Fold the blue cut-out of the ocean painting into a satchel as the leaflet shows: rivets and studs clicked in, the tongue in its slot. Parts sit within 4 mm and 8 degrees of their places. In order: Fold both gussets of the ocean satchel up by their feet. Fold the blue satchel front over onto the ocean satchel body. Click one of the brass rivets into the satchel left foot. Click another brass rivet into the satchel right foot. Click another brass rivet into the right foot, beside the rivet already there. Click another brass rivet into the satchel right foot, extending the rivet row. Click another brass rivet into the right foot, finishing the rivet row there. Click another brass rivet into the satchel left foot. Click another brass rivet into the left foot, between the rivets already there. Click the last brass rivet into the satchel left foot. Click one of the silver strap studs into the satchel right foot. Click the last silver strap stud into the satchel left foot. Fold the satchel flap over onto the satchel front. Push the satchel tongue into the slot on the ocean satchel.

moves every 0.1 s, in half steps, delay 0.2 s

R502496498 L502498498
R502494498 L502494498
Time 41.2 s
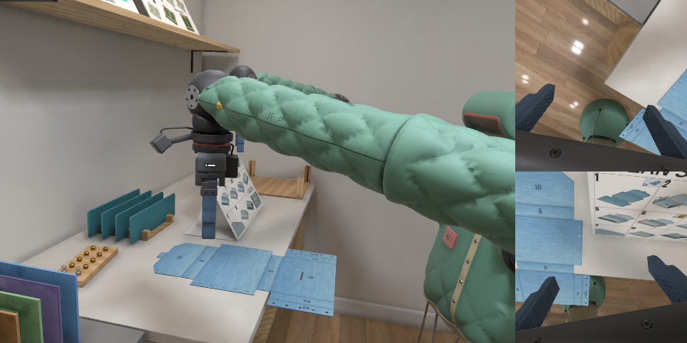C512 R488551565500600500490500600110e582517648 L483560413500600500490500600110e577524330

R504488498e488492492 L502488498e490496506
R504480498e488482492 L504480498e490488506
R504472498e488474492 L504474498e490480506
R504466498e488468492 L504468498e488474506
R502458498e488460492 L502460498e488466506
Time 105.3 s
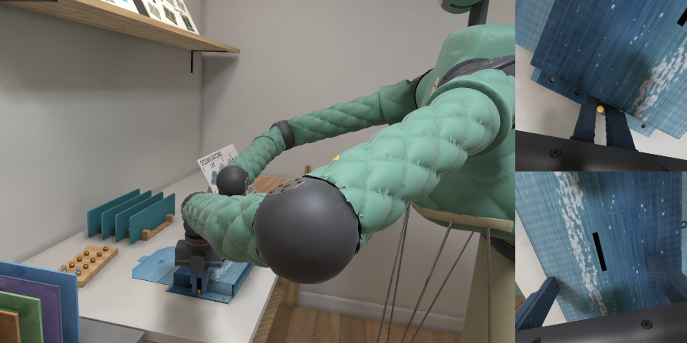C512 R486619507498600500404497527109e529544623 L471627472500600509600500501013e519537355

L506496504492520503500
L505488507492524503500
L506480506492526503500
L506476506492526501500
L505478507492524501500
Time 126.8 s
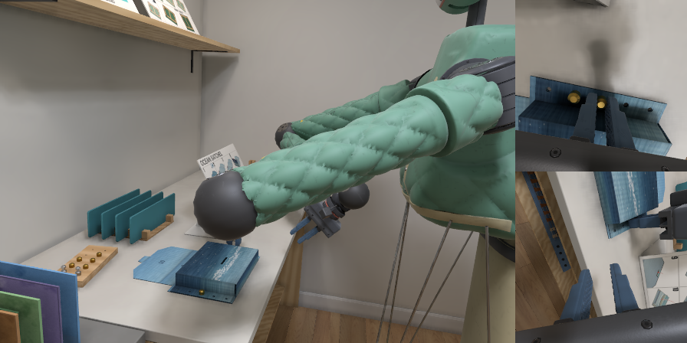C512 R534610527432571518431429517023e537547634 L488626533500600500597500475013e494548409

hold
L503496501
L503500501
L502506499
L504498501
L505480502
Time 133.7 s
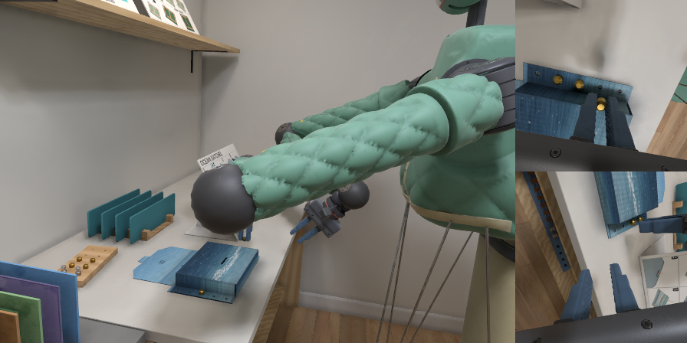C512 R534610527432571518431429517023e537547634 L496615531500600500597500476013e493545406

L502498499
hold
L502502499
L502518499
L503538501
L501544502
L502540499
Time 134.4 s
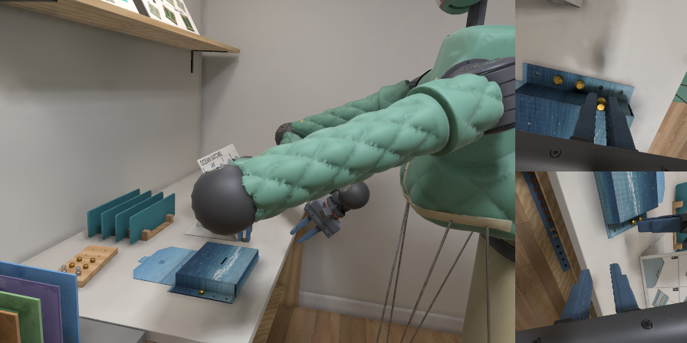C512 R534610527432571518431429517023e537547634 L496618531500600500597500476013e494547407

L502528499
L502520499
L502510499
hold
hold
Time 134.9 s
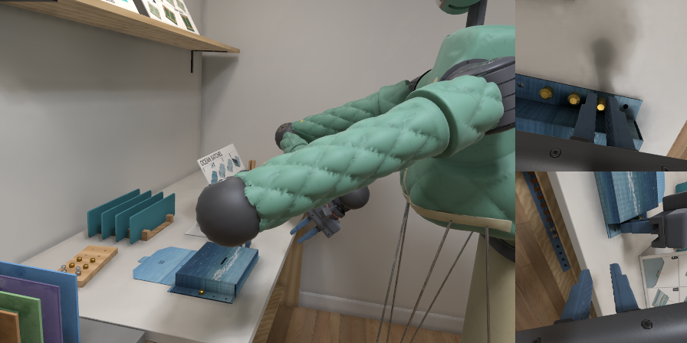C512 R534609527432571518431429517023e537547634 L496627531500600500597500476013e495550407

hold
L502498499
hold
hold
hold
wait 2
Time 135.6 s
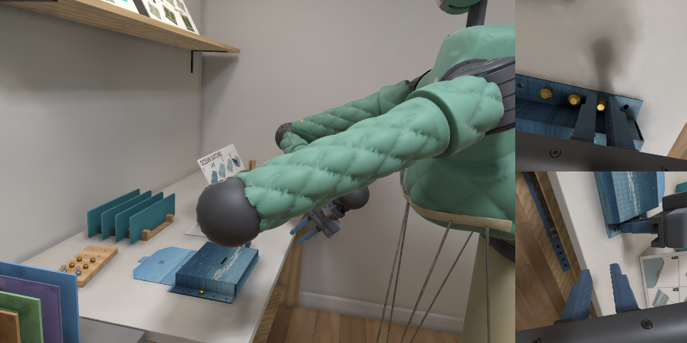C512 R534610527432571518431429517023e537547634 L496627531500600500597500476013e495551407

hold
hold
L502496499500500500510
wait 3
L502494499
L502482499
L500474500
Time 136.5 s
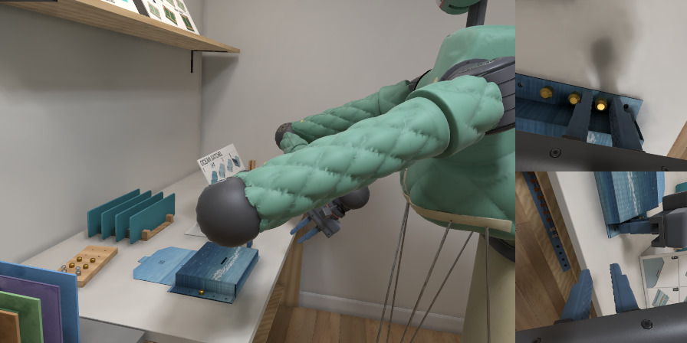C512 R534610527432571518431429517023e537547634 L496627531500600500597500476023e495550407

L486484503
L475498507
L483510506
L496516501
L502516499
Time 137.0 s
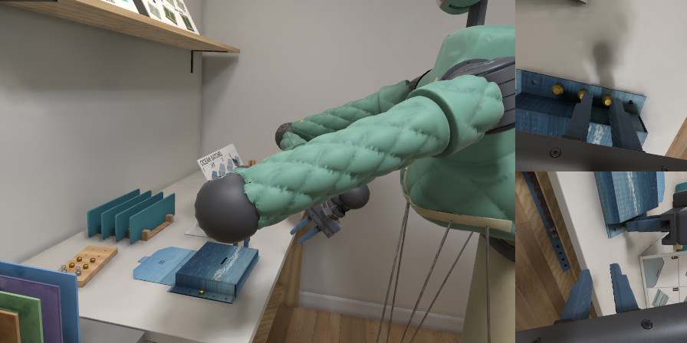C512 R534610527432571518431429517023e537547634 L492624532500600500597500476023e494549408

L502522499
L502526499
L502528499
hold
hold
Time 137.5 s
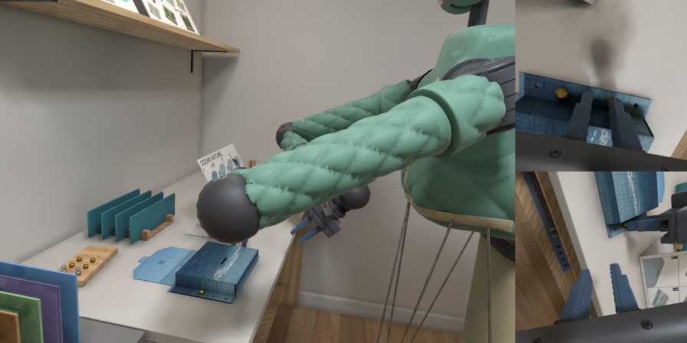C512 R534609527431571518432429517023e537547634 L492625532500600500597500476023e494550408

L503506501
L503482503
L501448504
L497420499e486460496
L466424487
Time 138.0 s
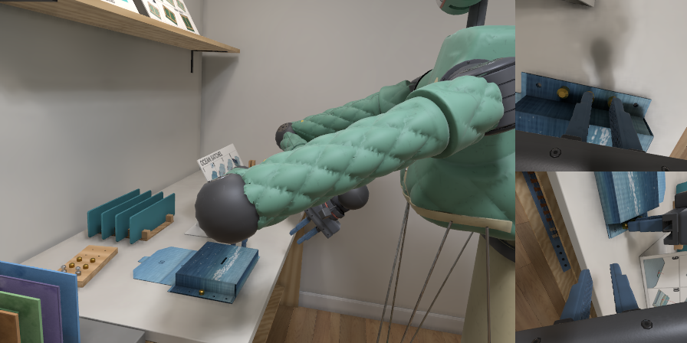C512 R533610527432571518431430517023e537547634 L492621533500600500597500476023e494548408

L428446476
L400472469
L387494467
L382504465
L384504466e496486499
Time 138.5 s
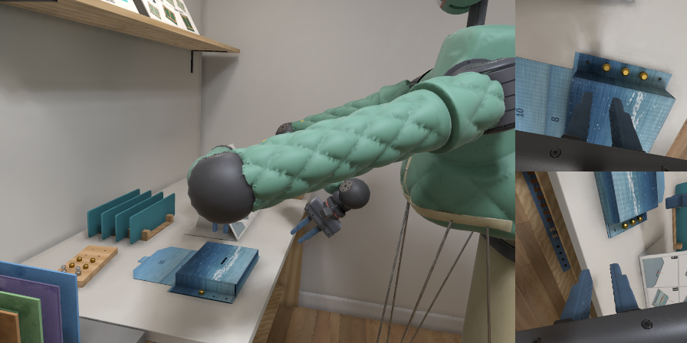C512 R534609527432571518431429517023e537547634 L471609526500600500597500476023e492539403

L389502467e494486506
L388502465e494492513
L387502467e493498522
L384502466e491500529
L384504466e489498536
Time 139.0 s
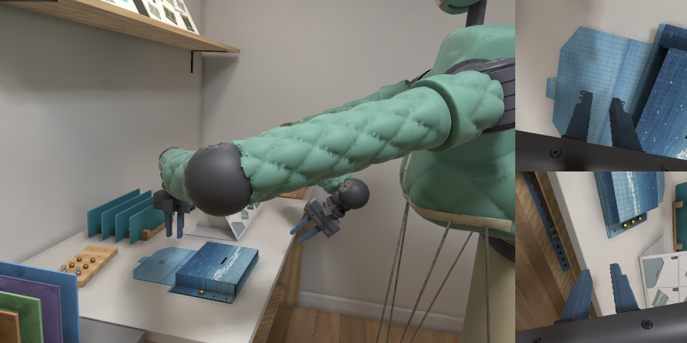C512 R534609527432571518431429517023e537547634 L439611517501600500597499476023e491535403

R503498501 L387504467e486496545
L386502465
L387502467
L387502467
L392502470
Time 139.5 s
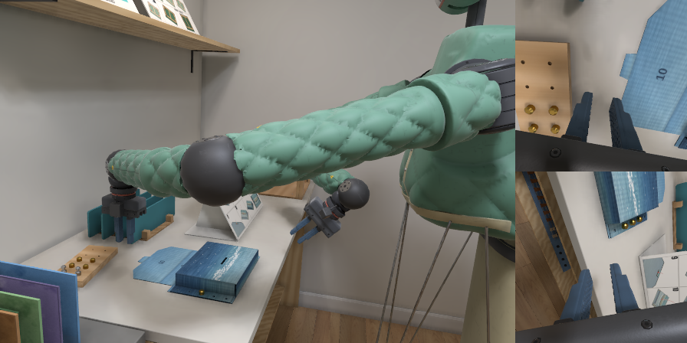C512 R534610527432571518431429517023e537547634 L406613507501600500597499476023e488533412

L408500473
L427498479e487498585
L463498490
hold
hold
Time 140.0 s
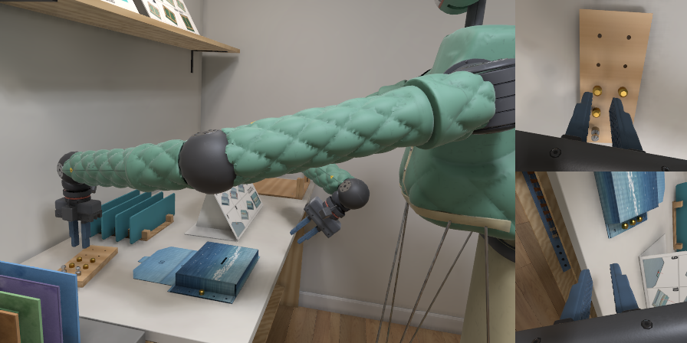C512 R534610527432571518431429517023e536547634 L384613500501600500597499476023e485532426

hold
hold
hold
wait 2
L503496501
L503496501
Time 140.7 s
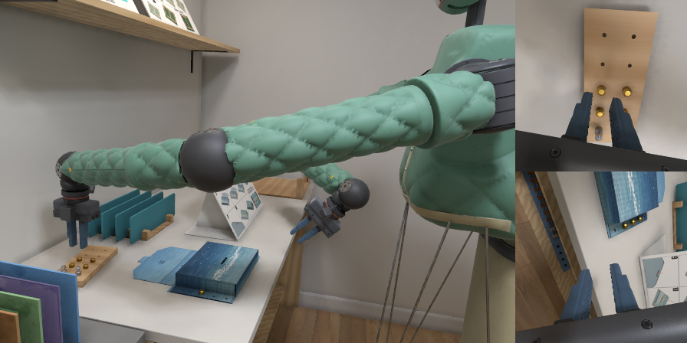C512 R534610527432571518431429517023e537547634 L384614500500600500597500476023e485532426

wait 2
L504514499
L504530499
L504538501
L504534501
L504522499
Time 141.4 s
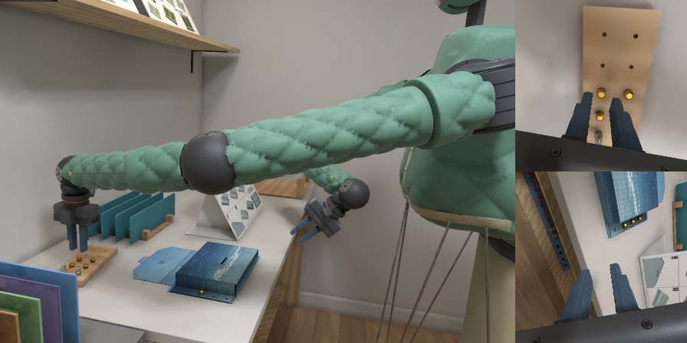C512 R534610527432571518431429517023e537547634 L384618500500600500597500476023e486535428

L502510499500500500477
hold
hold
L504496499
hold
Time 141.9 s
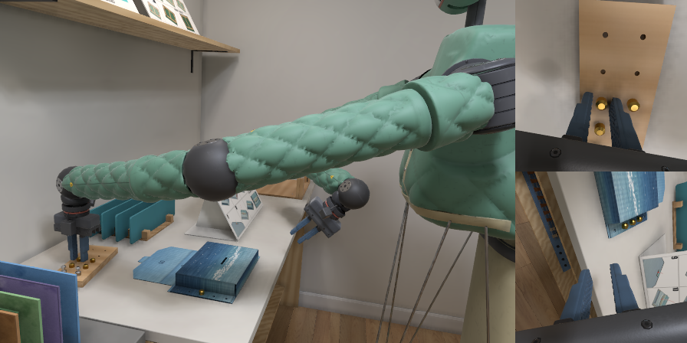C512 R534610527432571518431429517023e537547634 L384623500500600500597500476013e486537429

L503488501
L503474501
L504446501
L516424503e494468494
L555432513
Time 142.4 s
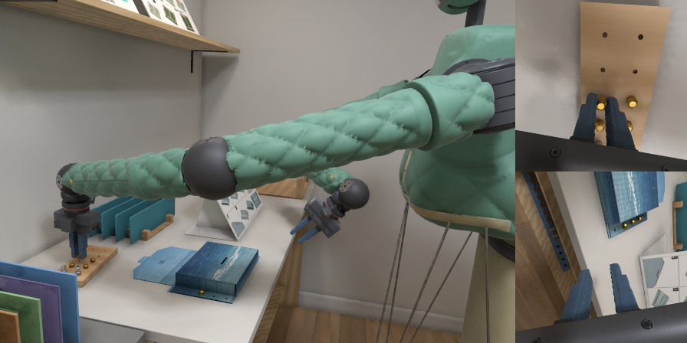C512 R534610527432571518431429517023e537547634 L384618500500600500597500476013e486535427

L598462521
L622486528
L625500531e513514459
L630508533e513516466
L633508534e512516473
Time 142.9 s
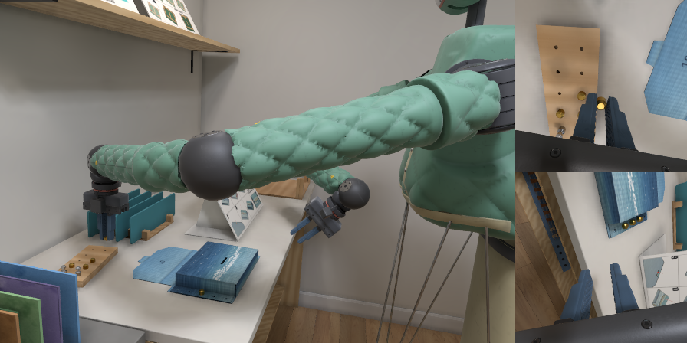C512 R534609527432571518431429517023e537547634 L409609506499600500597501476013e488532408

L632506532
L632504532
L630506533
L629508531e508520497
L632508532e505518502
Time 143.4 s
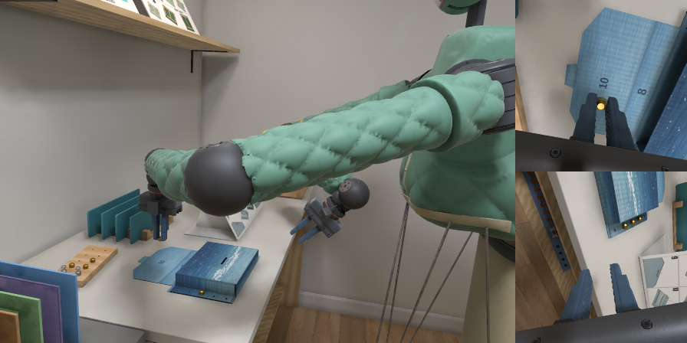C512 R534609527432571518431429517023e537547634 L444611514499600500597501476013e492536399

L632506532e505522507
L630508533e505530513
L630508533e503530520
L629506531e502528523
L625504531
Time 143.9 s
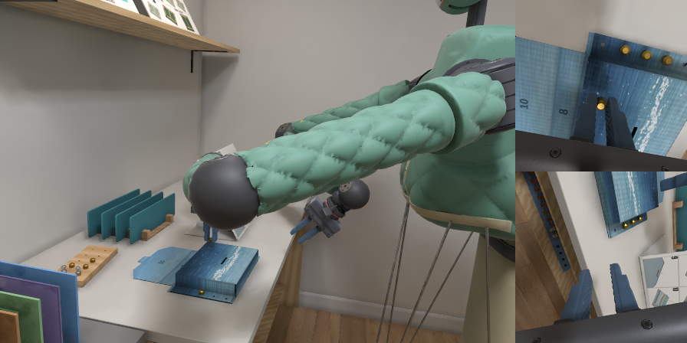C512 R534610527432571518431429517023e537547634 L479614523500600500597500476013e494541399

L608504526
L588504520
L550500510
hold
L503498501
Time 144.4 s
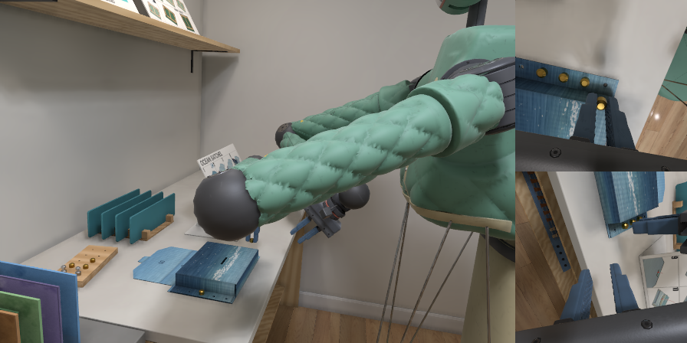C512 R534610527432571518431429517023e537547634 L504615529500600500597500476013e494547404

hold
L503500501
L501518502
L501538502
L501544502
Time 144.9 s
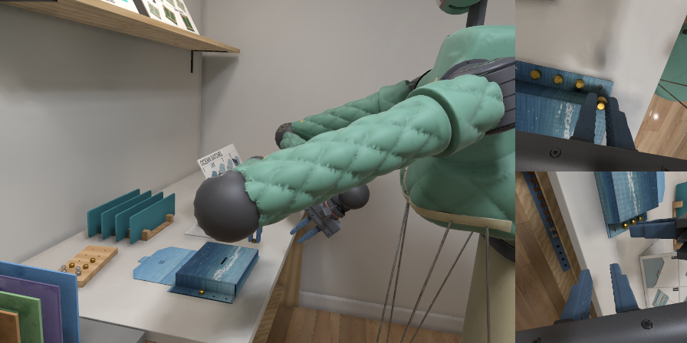C512 R534610527432571518431429517023e537547634 L504617529500600500597500476013e495548405

L500540500
L502530499
L502520499e500504506
L502508499e498500507
L502504499
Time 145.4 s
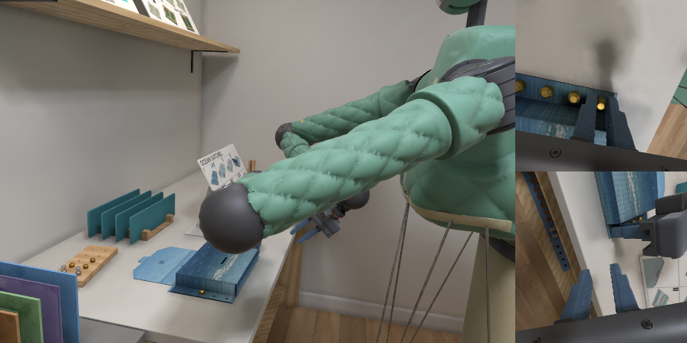C512 R534609527432571518431429517023e537547634 L504627529500600500597500476013e496552405

hold
hold
L502498499
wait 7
L502498499500500500510
hold
hold
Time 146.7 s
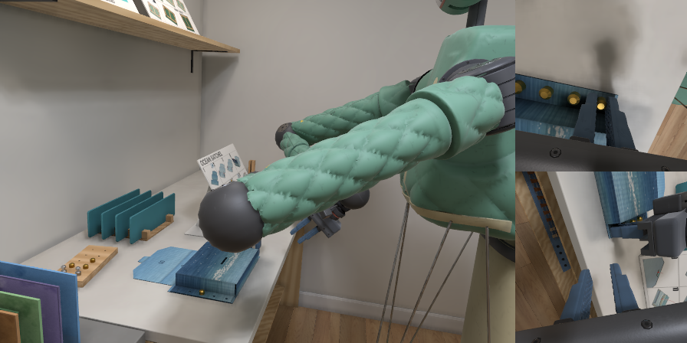C512 R534610527432571518431429517023e537547634 L504627529500600500597500476013e496552405

hold
hold
L503500501
hold
L503486503
L501466504
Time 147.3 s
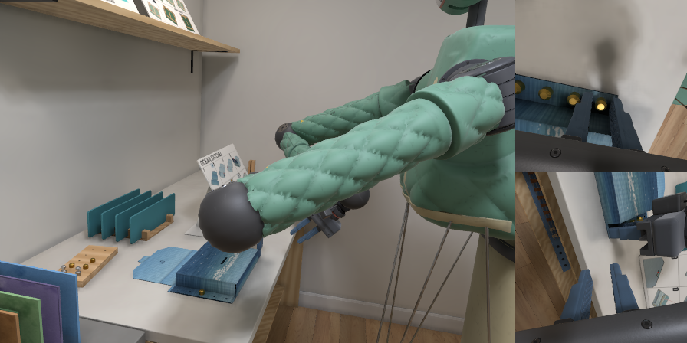C512 R534610527432571518431429517023e537547634 L504627529500600500597500476023e496552405

L501440502
L493424498
L463428490
L425444479
L398472470e495464474
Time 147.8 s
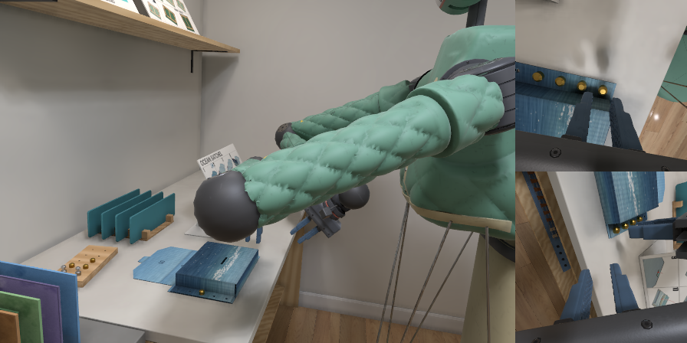C512 R534610527432571518431429517023e537547634 L500612529500600500597500476023e494545404

L387494467e497474480
L385502468e500486487
L385502468e499486492
L381502467
L381504467
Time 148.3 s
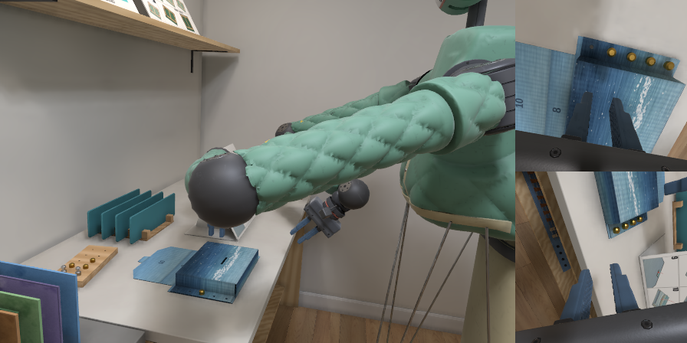C512 R534609527432571518431429517023e537547634 L469610520501600500597499476023e493537398

L385504468
L386502470
L384502471e487494530
L386502470e487494534
L386502470e485496543
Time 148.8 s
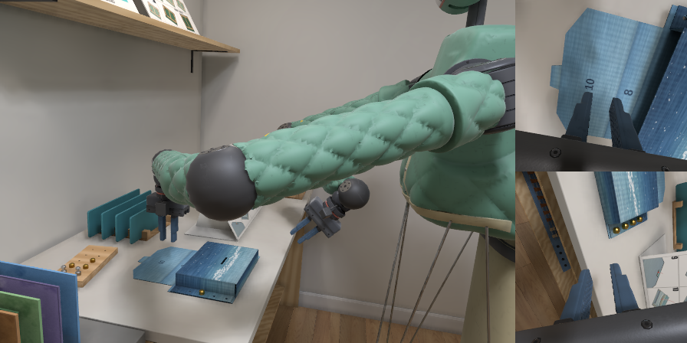C512 R534610527432571518431429517023e537547634 L436612511501600500597499476023e492535400

L383502469e484498552
L381502469e482502563
L388502471e484504569
L403500477e486504570
L430498482e488504563
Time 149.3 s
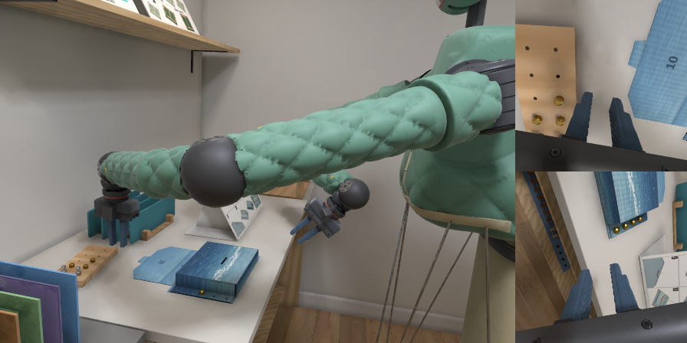C512 R534610527432571518431429517023e536547634 L403613502501600501597499476023e488533410

L464498489
hold
L504498501499500503500
hold
L503502503
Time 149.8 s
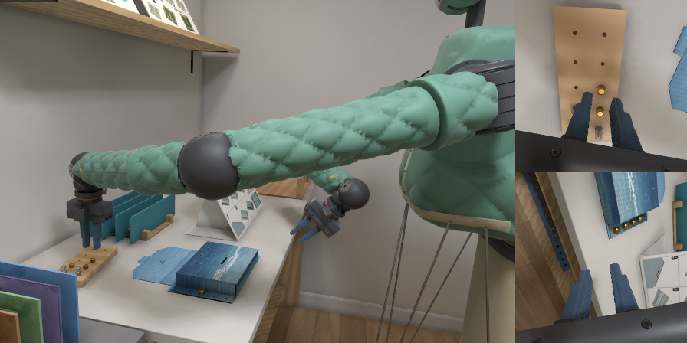C512 R534609527432571518431429517023e536547634 L394613499500600500597500476023e487533415

L503516503
L503532501501498502500
L503538501
L503532501
L503522501
